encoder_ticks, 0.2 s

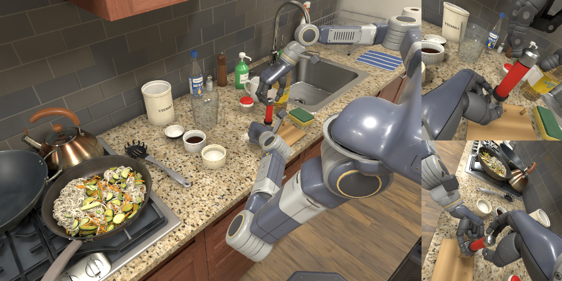R joints 45 91 -88 91 106 -58 -27, 502 -99 203, 0 0 -100, 37 93 0, 30, tips 15 25 124, 24 69 125, 6 70 125, -10 40 66, -21 39 59. L joints 36 33 -95 94 -13 -34 122, 504 -93 79, 23 -84 -49, -97 -26 -1, 16, tips 18 -25 125, 16 -69 125, 6 -43 73, -10 -40 65, -22 -39 59. Torso joints 695. Base. Camera -38 622 759, 60 -48 -64, -66 -75 -4
2565,3078,1046,3085,3255,1387,1745,30,15,25,124,24,69,125,6,70,125,-10,40,66,-21,39,59,2457,2427,971,3113,1905,1656,3434,16,18,-25,125,16,-69,125,6,-43,73,-10,-40,65,-22,-39,59,695,0,0,2048

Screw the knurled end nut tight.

2493,3025,1096,2943,3352,1212,1406,30,15,25,124,24,69,126,6,70,125,-10,40,66,-21,39,59,2455,2419,971,3098,1897,1665,3437,16,15,-25,124,15,-70,125,6,-43,72,-10,-40,64,-21,-39,59,700,0,0,2048
